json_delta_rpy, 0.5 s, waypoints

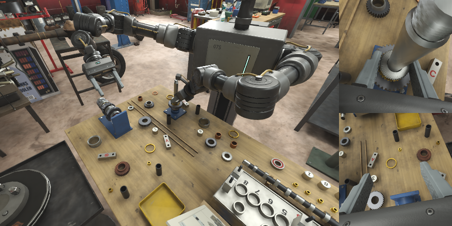R 536 -335 276, 19 73 -65, 97 -25 0, 75. L 248 -203 103, -11 -65 -75, -99 17 0, 44. Base. Camera 853 143 618, -63 -40 -67, -54 84 0

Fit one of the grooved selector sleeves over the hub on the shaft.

{"right": {"position": {"x": 87.9, "y": -62.9, "z": -78.6}, "rotation": {"roll": -0.2, "pitch": 0.3, "yaw": -0.1}}, "left": {"position": {"x": 59.5, "y": 74.8, "z": 24.0}, "rotation": {"roll": 0.2, "pitch": 0.0, "yaw": -0.2}, "grip": 0.53}, "base": {"forward": 0.0, "left": 0.0, "turn_left": 0.1}}
